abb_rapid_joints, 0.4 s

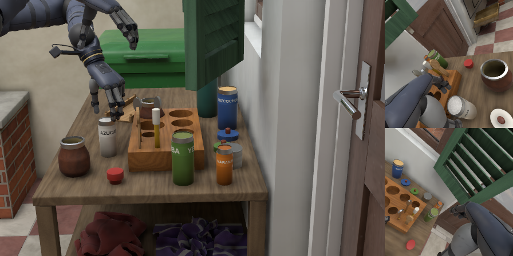R joints 111 40 -78 114 79 -96 72, 495 -119 1082, 0 0 -100, 100 0 0, 96, tips 15 -12 123, 21 106 124, 4 106 125, -13 107 122, -28 104 102. L joints 90 47 -97 125 62 -55 42, 452 70 855, -1 0 -100, -71 71 1, 68, tips 15 -6 124, 23 -89 126, 7 -87 125, -10 -40 66, -22 -39 60. Torso joints 585. Base. Camera 660 -1322 1321, 2 94 -35, 100 -3 -1
T_ROB_R: MoveAbsJ [111.0,39.8,-78.0,113.6,79.4,-96.3,71.9], vmax, fine, tool0;
T_ROB_R: g_MoveTo 96.0;
T_ROB_R: Set_thumb [14.9,-12.1,123.0];
T_ROB_R: Set_index [21.1,105.7,124.2];
T_ROB_R: Set_middle [4.0,106.3,125.3];
T_ROB_R: Set_ring [-12.5,106.7,121.6];
T_ROB_R: Set_little [-28.1,104.4,102.2];
T_ROB_L: MoveAbsJ [89.8,46.9,-96.7,125.4,62.3,-55.0,42.3], vmax, fine, tool0;
T_ROB_L: g_MoveTo 67.5;
T_ROB_L: Set_thumb [15.0,-5.9,124.4];
T_ROB_L: Set_index [23.4,-89.4,125.8];
T_ROB_L: Set_middle [6.6,-87.4,125.4];
T_ROB_L: Set_ring [-10.0,-40.4,65.9];
T_ROB_L: Set_little [-21.7,-39.3,59.6];
Set_torso [584.8];
Set_base [0.0,0.0,0.0];

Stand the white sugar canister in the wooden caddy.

T_ROB_R: MoveAbsJ [110.9,39.9,-78.1,113.7,79.3,-96.2,72.1], vmax, fine, tool0;
T_ROB_R: Set_thumb [14.9,-12.0,123.1];
T_ROB_L: MoveAbsJ [87.4,46.5,-99.1,124.6,57.7,-52.8,43.7], vmax, fine, tool0;
T_ROB_L: g_MoveTo 55.8;
T_ROB_L: Set_thumb [15.1,-12.4,124.4];
T_ROB_L: Set_index [23.4,-85.4,125.8];
T_ROB_L: Set_middle [6.5,-79.7,125.4];
T_ROB_L: Set_little [-21.0,-39.5,59.4];
Set_torso [585.8];
Set_base [0.1,0.0,0.0];
